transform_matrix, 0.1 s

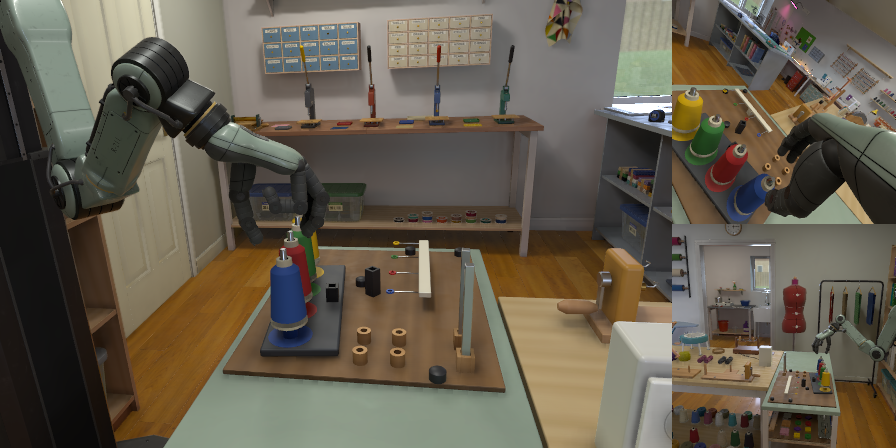R 564 -94 1062, 8 4 -100, 87 49 9, 55, tips 20 19 149, 31 93 150, 8 92 150, -13 48 79. Camera 846 -699 1282, -30 90 -31, 95 30 -4
matrix: -0.491 0.868 0.077 0.564 0.871 0.489 0.044 -0.094 0.001 0.089 -0.996 1.062; gripper: 0.055; thumb: 0.020 0.019 0.149; index: 0.031 0.093 0.150; middle: 0.008 0.092 0.150; ring: -0.013 0.048 0.079

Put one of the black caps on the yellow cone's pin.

matrix: -0.491 0.868 0.078 0.564 0.871 0.489 0.045 -0.094 0.001 0.089 -0.996 1.062; gripper: 0.064; thumb: 0.020 0.000 0.150; index: 0.026 0.113 0.151; middle: 0.006 0.063 0.124
